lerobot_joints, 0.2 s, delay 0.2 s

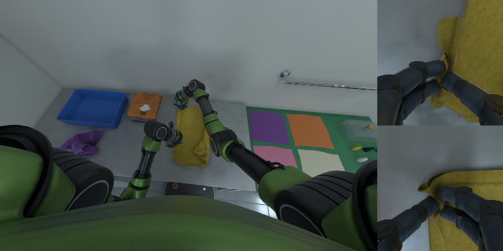R joints -23 34 61 45 -75 105, 635 112 33, 6 15 -99, 4 -99 -15, 0, tips 0 -9 146, 12 6 147, -12 5 146. L joints -16 -17 138 28 -99 125, 339 114 84, 6 12 -99, 20 -98 -10, 0, tips 0 8 145, 12 -4 146, -12 -5 147. Torso joints 598. Base. Head 5 62. Camera 97 7 784, 47 4 -88, 9 -100 0
{"right_j1.pos": -22.8, "right_j2.pos": 34.5, "right_j3.pos": 60.5, "right_j4.pos": 45.0, "right_j5.pos": -75.3, "right_j6.pos": 105.2, "right_grip.pos": 0, "right_thumb_x.pos": 0.0, "right_thumb_y.pos": -8.5, "right_thumb_z.pos": 146.2, "right_index_x.pos": 11.5, "right_index_y.pos": 6.0, "right_index_z.pos": 147.1, "right_middle_x.pos": -11.5, "right_middle_y.pos": 5.1, "right_middle_z.pos": 146.3, "left_j1.pos": -15.6, "left_j2.pos": -17.0, "left_j3.pos": 138.0, "left_j4.pos": 28.5, "left_j5.pos": -99.2, "left_j6.pos": 125.2, "left_grip.pos": 0, "left_thumb_x.pos": 0.0, "left_thumb_y.pos": 8.2, "left_thumb_z.pos": 145.3, "left_index_x.pos": 11.5, "left_index_y.pos": -4.3, "left_index_z.pos": 146.3, "left_middle_x.pos": -11.5, "left_middle_y.pos": -4.5, "left_middle_z.pos": 146.5, "t1.pos": 597.6, "forward.pos": 0.0, "left.pos": 0.0, "turn_left.pos": 0.0, "pan.pos": 5.1, "tilt.pos": 62.0}

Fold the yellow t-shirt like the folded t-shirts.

{"right_j1.pos": -19.8, "right_j2.pos": 32.6, "right_j3.pos": 63.1, "right_j4.pos": 51.1, "right_j5.pos": -76.6, "right_j6.pos": 102.4, "right_grip.pos": 0, "right_thumb_x.pos": 0.0, "right_thumb_y.pos": 8.8, "right_thumb_z.pos": 137.8, "right_index_x.pos": 11.5, "right_index_y.pos": -7.3, "right_index_z.pos": 141.2, "right_middle_x.pos": -11.5, "right_middle_y.pos": -5.7, "right_middle_z.pos": 141.3, "left_j1.pos": -30.4, "left_j2.pos": -12.0, "left_j3.pos": 134.3, "left_j4.pos": 19.8, "left_j5.pos": -98.0, "left_j6.pos": 135.2, "left_grip.pos": 0, "left_thumb_x.pos": 0.0, "left_thumb_y.pos": -7.5, "left_thumb_z.pos": 137.3, "left_index_x.pos": 11.5, "left_index_y.pos": 6.7, "left_index_z.pos": 141.0, "left_middle_x.pos": -11.5, "left_middle_y.pos": 7.9, "left_middle_z.pos": 140.8, "t1.pos": 597.6, "forward.pos": 0.1, "left.pos": -0.1, "turn_left.pos": 0.0, "pan.pos": 5.1, "tilt.pos": 62.0}
